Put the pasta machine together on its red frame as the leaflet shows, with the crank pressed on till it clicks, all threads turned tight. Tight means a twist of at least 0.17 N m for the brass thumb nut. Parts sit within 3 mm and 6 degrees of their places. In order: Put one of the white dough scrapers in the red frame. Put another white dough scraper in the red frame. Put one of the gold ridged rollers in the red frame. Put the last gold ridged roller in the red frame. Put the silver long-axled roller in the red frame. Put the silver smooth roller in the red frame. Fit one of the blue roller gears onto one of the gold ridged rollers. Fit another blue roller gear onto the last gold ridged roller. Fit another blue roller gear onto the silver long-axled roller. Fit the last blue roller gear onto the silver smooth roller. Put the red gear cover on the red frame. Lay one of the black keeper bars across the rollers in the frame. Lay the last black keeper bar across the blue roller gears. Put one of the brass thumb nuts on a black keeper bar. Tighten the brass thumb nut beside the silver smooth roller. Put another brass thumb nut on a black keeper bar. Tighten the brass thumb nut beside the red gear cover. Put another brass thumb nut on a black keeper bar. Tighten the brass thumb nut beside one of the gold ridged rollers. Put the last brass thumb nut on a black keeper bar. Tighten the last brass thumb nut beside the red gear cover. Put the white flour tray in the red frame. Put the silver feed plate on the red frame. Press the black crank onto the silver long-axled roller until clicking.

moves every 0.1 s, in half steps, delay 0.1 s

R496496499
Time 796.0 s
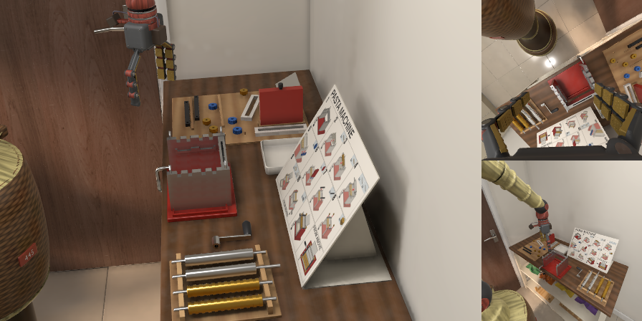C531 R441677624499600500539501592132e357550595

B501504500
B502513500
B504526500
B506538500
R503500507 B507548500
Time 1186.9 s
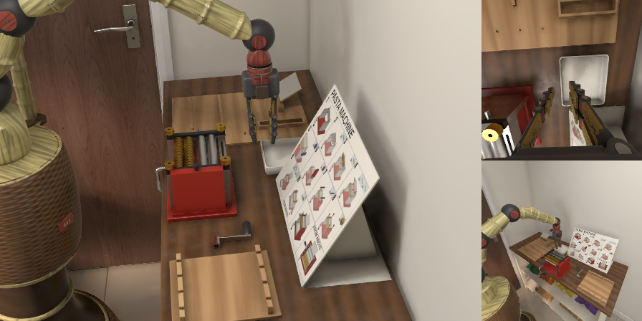C531 R505731665500600500600500508033e408615661

R495550503
R498546502
R496538499
R496530499
R496520499
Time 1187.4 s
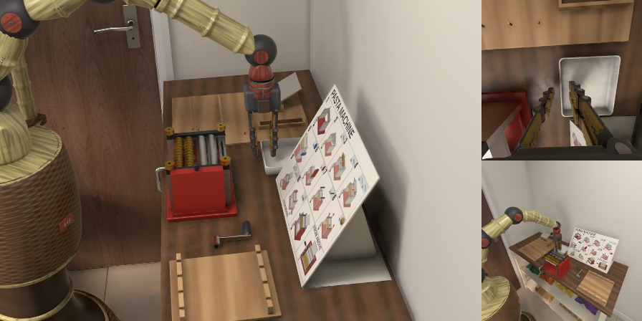C531 R505742666499600500600501509033e412620662

R498512500
hold
hold
hold
R497496497
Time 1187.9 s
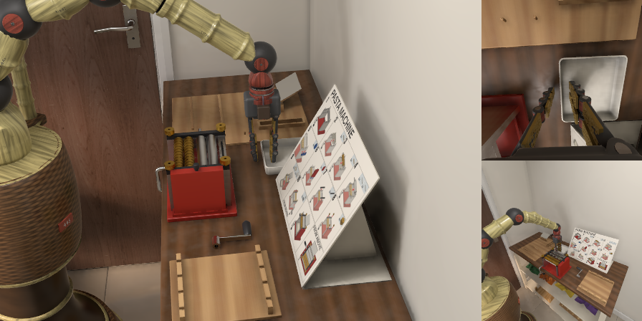C531 R505746666499600500600501509033e413622662

R497496497500500500467
hold
hold
hold
hold
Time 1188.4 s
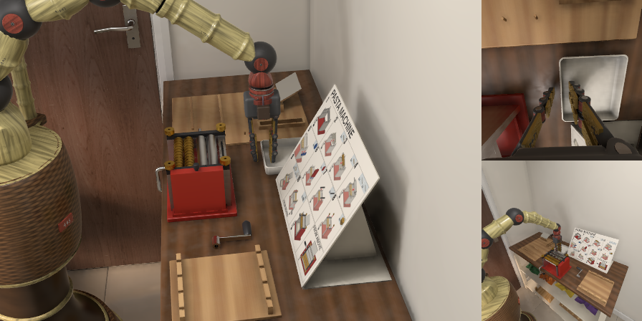C531 R504746666499600500600501509029e413622661

hold
hold
hold
hold
hold
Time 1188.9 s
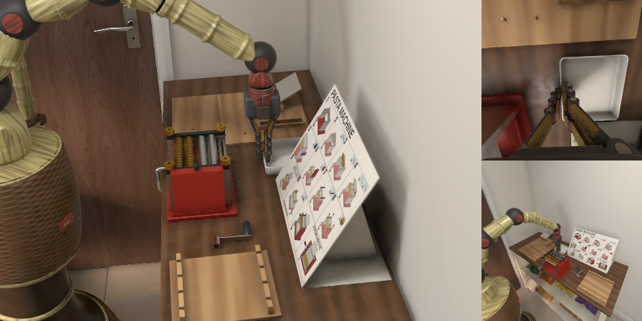C531 R504746666499600500600501509002e413622661

R498492500
R498468500
R498438500
R496406499
R494390501
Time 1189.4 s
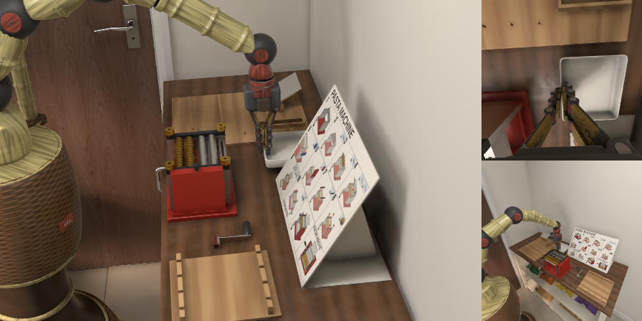C531 R505738666499600500600501509002e411619661

R498380500
R496378499
R485380493
R470384487
R444402475
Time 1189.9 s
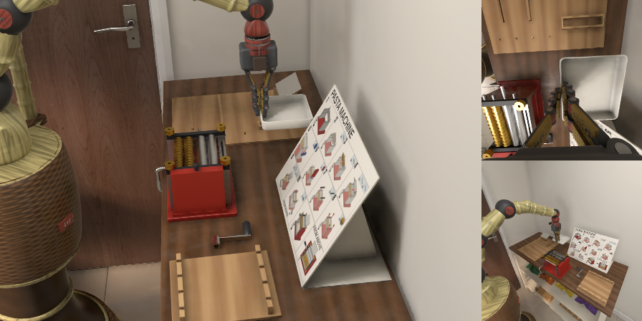C531 R504712665500600500600501509002e403608661

R422424466500498500500
R403456458
R394480453
R390498453
R390504453
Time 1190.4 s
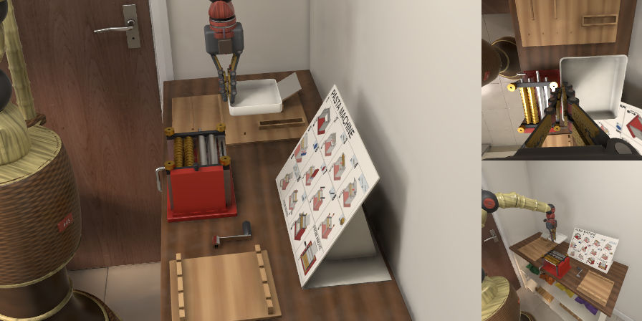C531 R481696655500600500600500510002e382593658

R390504453
R390504451
R388504450
R390506451498500502500
R390506451
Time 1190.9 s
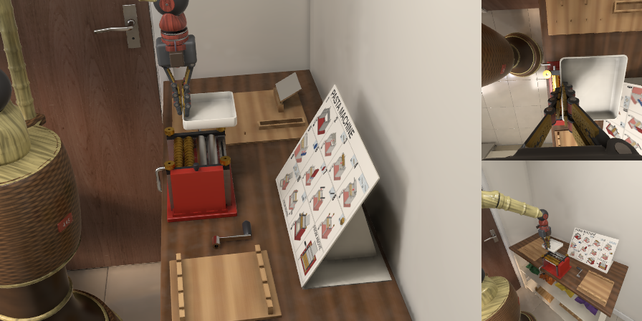C531 R453698643500600500600500510002e359585655

R390504453
R390504453
R390504451
R390508451
R392514453
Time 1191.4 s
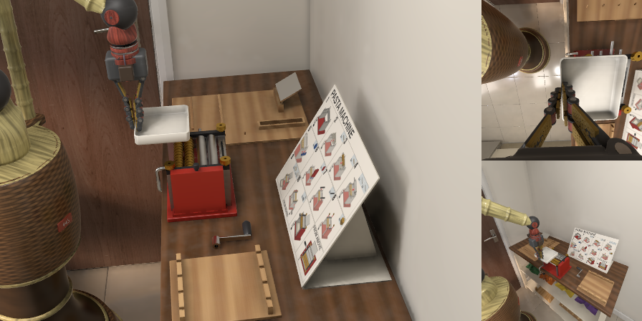C531 R425700631500600500600500510002e337582656

R399534457
R416558465
R449586482
R484604498
R510612510
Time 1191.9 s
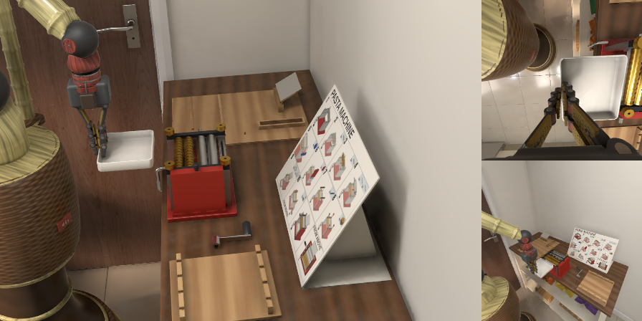C531 R406714623499600500600501509002e328583659

R521608517
R519594517
R513576513
R507548506
R502524500
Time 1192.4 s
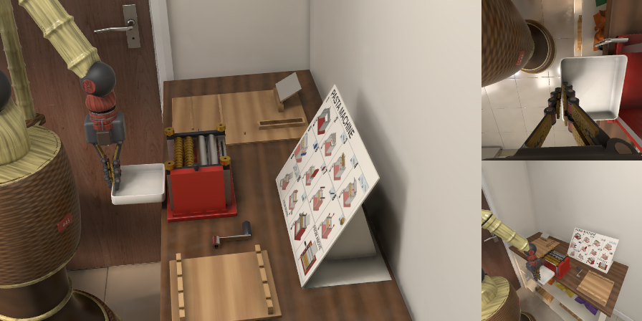C531 R410739627498600499600502510002e347588652

R498506498e504508499
Re500506502
hold
R500496500500498498500
hold
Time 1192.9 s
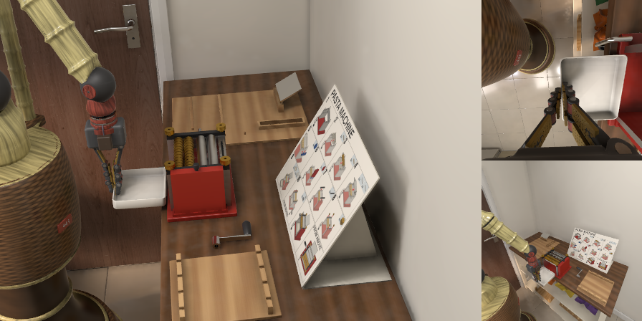C531 R410741626499600499600501510002e349590651

hold
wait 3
R497494497501500496500
R499492496
R511494498503502497500
R524500501
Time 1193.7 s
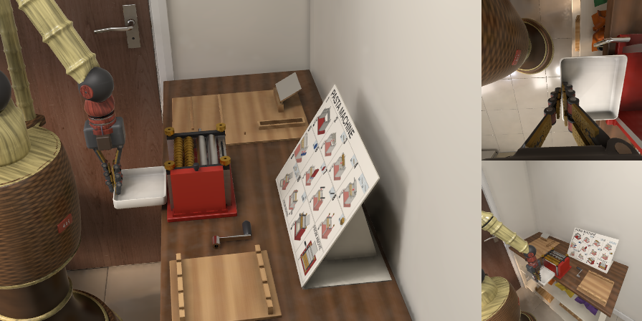C531 R410741626501600500599499510002e348590651

R544502504
R558500505
R569498505
R572496506
R570496506
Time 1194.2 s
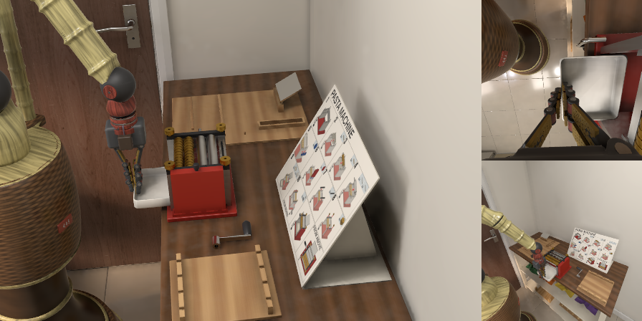C531 R425742628501600501600499510002e357592649

R565496504
R552496504
R538496504
R524498503
R512498501
